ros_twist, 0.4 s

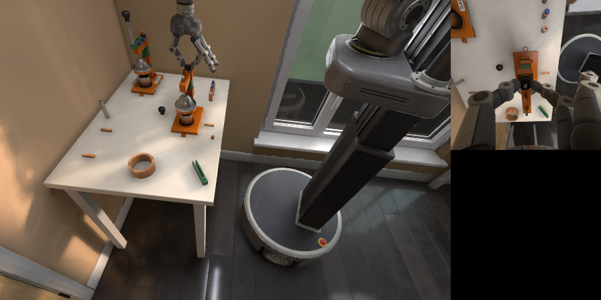R 664 23 1020, 0 0 -100, -98 -18 0, 19, tips 0 -23 175, 30 111 168, 0 19 177, -30 111 167. Base. Camera 254 767 1426, 18 -65 -74, -93 -35 8

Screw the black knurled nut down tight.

twist: {linear: {x: -0.001, y: -0.001, z: 0.010}, angular: {x: 0.00, y: 0.00, z: 0.02}}
gripper: {position: 0.004}
thumb: {thumb_x: 0.000, thumb_y: -0.003, thumb_z: 0.001}
index: {index_x: 0.000, index_y: -0.005, index_z: 0.007}
middle: {middle_x: 0.000, middle_y: 0.009, middle_z: 0.003}
ring: {ring_x: 0.000, ring_y: 0.000, ring_z: 0.000}
cmd_vel: {linear: {x: 0.000, y: 0.000}, angular: {z: 0.000}}
